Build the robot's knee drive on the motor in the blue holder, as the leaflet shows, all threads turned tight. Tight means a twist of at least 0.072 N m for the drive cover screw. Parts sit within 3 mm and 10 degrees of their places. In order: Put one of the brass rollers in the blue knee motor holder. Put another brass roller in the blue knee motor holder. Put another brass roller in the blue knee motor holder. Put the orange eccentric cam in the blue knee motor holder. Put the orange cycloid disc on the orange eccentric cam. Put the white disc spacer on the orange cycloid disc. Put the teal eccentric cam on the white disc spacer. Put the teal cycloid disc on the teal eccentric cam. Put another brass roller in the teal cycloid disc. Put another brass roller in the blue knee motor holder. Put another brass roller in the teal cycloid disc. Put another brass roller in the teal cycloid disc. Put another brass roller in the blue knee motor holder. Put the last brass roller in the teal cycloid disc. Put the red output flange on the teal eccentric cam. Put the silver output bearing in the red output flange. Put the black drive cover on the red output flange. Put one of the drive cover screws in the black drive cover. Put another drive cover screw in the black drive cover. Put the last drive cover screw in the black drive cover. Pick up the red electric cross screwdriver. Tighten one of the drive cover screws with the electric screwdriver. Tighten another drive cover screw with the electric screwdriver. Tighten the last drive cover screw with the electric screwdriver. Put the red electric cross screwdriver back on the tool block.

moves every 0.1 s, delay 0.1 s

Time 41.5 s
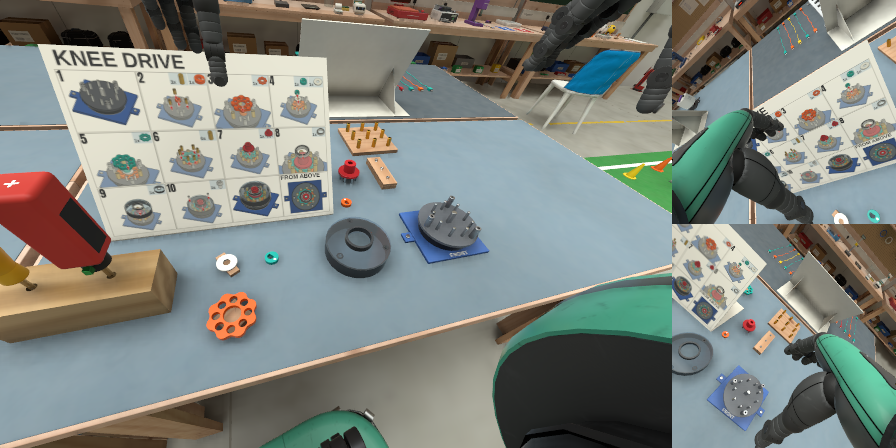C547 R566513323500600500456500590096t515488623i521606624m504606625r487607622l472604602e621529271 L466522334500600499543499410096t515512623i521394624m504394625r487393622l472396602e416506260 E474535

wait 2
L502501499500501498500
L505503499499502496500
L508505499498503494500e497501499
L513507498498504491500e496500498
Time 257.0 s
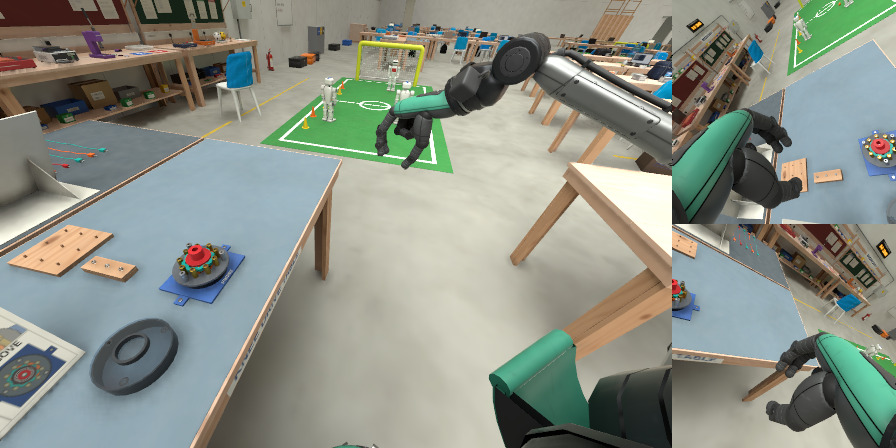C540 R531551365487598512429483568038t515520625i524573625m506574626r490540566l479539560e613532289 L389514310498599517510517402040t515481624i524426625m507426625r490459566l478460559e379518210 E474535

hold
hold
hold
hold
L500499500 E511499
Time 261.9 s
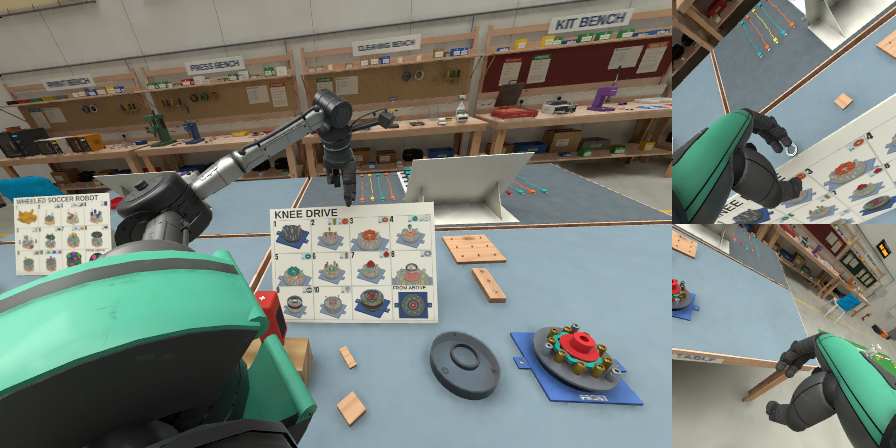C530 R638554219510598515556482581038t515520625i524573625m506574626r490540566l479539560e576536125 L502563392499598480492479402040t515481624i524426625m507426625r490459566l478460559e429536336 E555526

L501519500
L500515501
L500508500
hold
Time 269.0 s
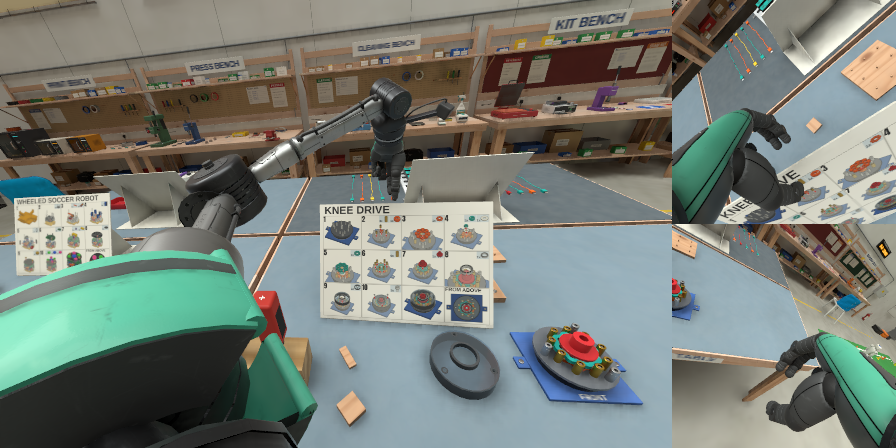C530 R638554219510598515556482581038t515520625i524573625m506574626r490540566l479539560e576536125 L523559398496598482475482405058t515490624i524417625m507416625r490460566l478461560e448533343 E555526

L455510537504521498500
L459522532504523498500
L464535527504524498500
L468545523503524498500
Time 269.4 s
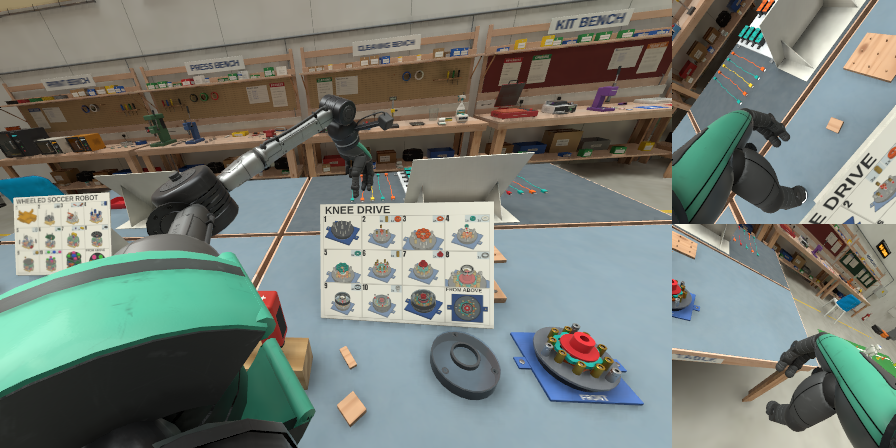C530 R638554219510598515556482581038t515520625i524573625m506574626r490540566l479539560e576536125 L507566412493599488448487416060t515490624i524416625m507416625r490460566l478461560e437536340 E555526

L468550521503525497500
L467551519503526497500
L464550513503527497500
L463549507503528496500
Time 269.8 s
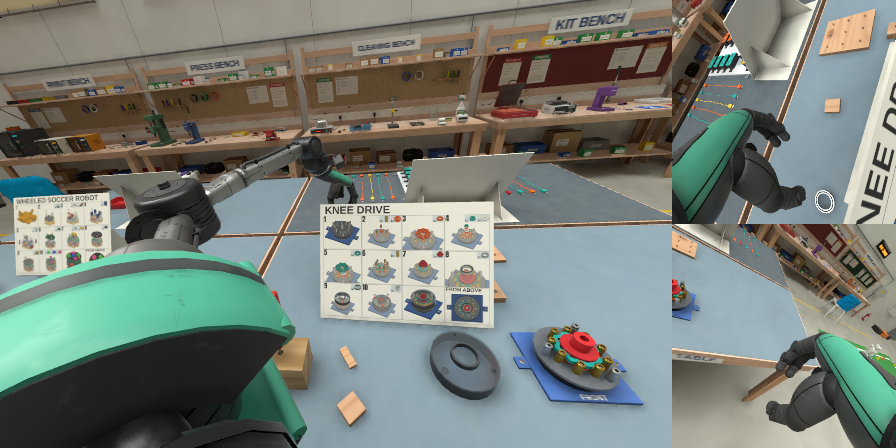C530 R638554219510598515556482581038t515520625i524573625m506574626r490540566l479539560e576536125 L491590421494600495417492445060t515490624i524416625m507416625r490460566l478461560e433538338 E555526

L466550502503526496500
L474551499502522496500
L489551496502513497500
L502548495501505497500
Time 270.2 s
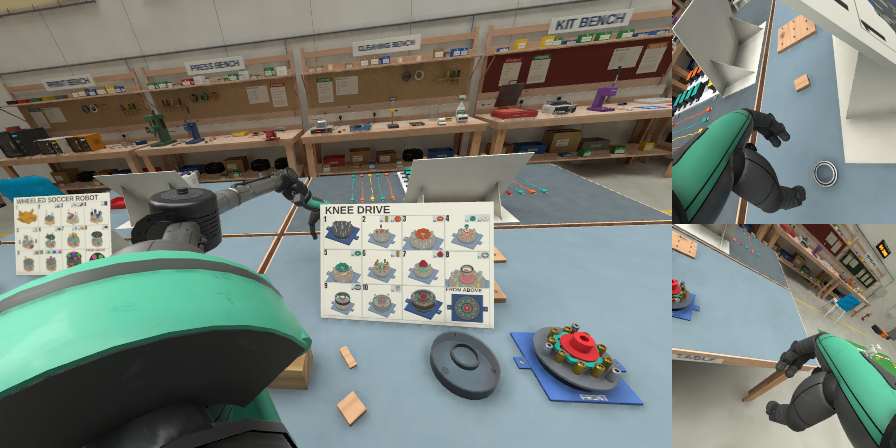C530 R638554219510598515556482581038t515520625i524573625m506574626r490540566l479539560e576536125 L480609421498600499404498472060t515490624i524416625m507416625r490460566l478461560e437543340 E555526

L505537495
L504525497
L502512499
L500504499
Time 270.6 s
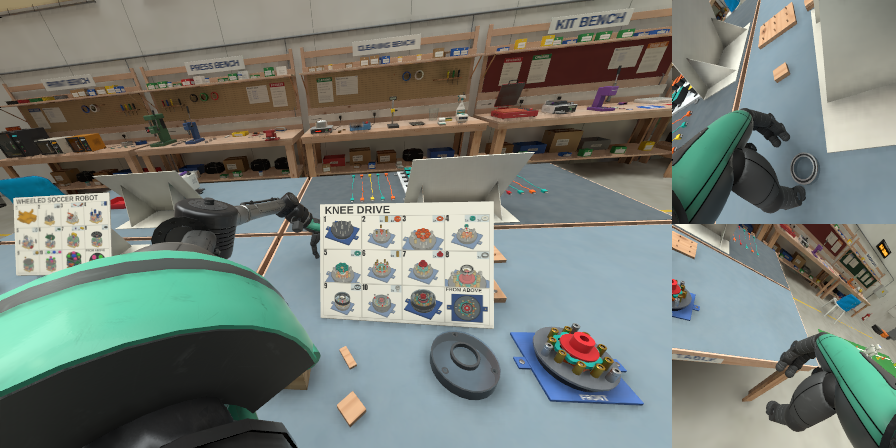C530 R638554219510598515556482581038t515520625i524573625m506574626r490540566l479539560e576536125 L481624419500600499404500474060t515490624i524416625m507416625r490460566l478461560e440548340 E555526

hold
hold
L498501497
L497504495
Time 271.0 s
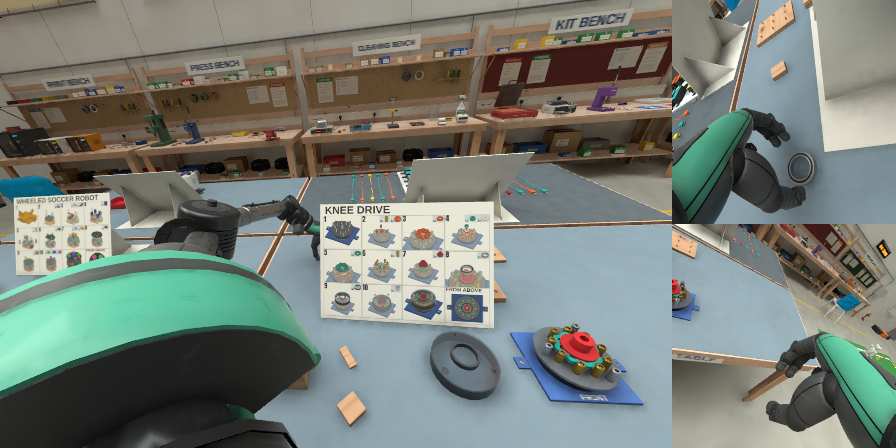C530 R638554219510598515556482581038t515520625i524573625m506574626r490540566l479539560e576536125 L481624419500600500404500474060t515490624i524416625m507416625r490460566l478461560e440547340 E555526

L497510496
L499515499
L500511500e506502501
L500504500
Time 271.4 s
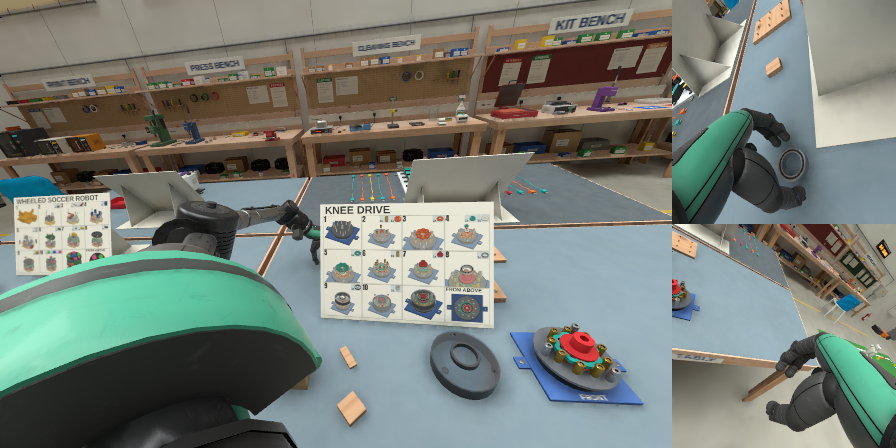C530 R638554219510598515556482581038t515520625i524573625m506574626r490540566l479539560e576536125 L480629418500600499404500474060t515490624i524416625m507416625r490460566l478461560e441549340 E555526

L500499500501500500500
Lt500495500i500503500m499503500
Lt500493500i500506500m500505500
Lm500505500
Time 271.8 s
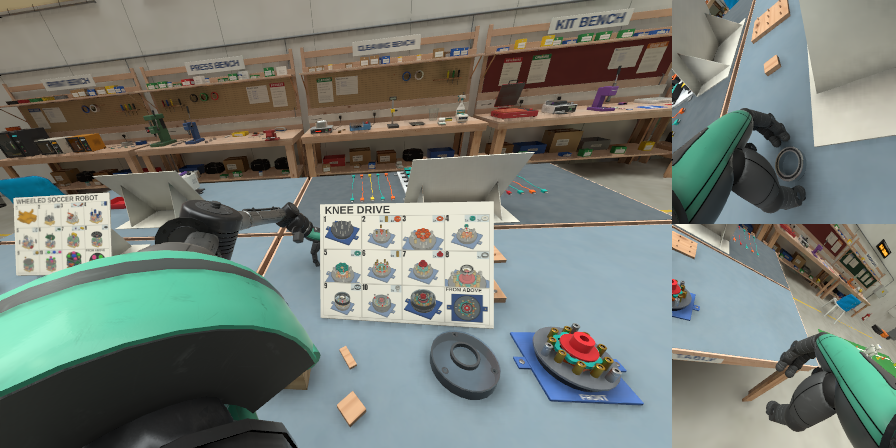C530 R638554219510598515556482581038t515520625i524573625m506574626r490540566l479539560e576536125 L480629418500600500404500474056t515488624i524418625m506417625r490460566l478461560e440548340 E555526

Lt500495500i500505500m500505500
L500500500t500496500i500505500m500505500
Li500505500m500505500
Lt500497500i500505500m500505500
